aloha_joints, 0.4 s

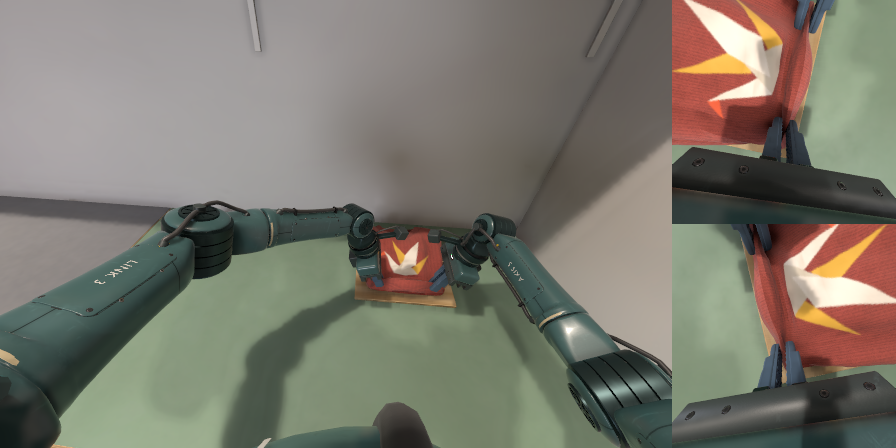R joints 49 12 -33 51 -130 85 -80, 591 -142 54, 4 33 -94, 99 9 7, 8. L joints 74 9 -99 53 94 -54 -43, 576 -1 57, 10 -32 -94, -99 -10 -7, 8. Torso joints 466. Base. Head 11 39. Camera 113 17 605, 76 15 -63, 20 -98 0
[1.288, 0.151, -1.731, 0.920, 1.646, -0.946, -0.756, 0.07, 0.862, 0.212, -0.570, 0.890, -2.275, 1.483, -1.403, 0.07, 0.466, 0.000, 0.000, 0.000, 0.199, 0.682]

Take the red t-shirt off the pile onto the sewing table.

[1.295, 0.156, -1.735, 0.935, 1.633, -0.939, -0.742, 0.08, 0.856, 0.218, -0.570, 0.912, -2.278, 1.479, -1.398, 0.06, 0.466, 0.000, 0.000, 0.000, 0.199, 0.682]
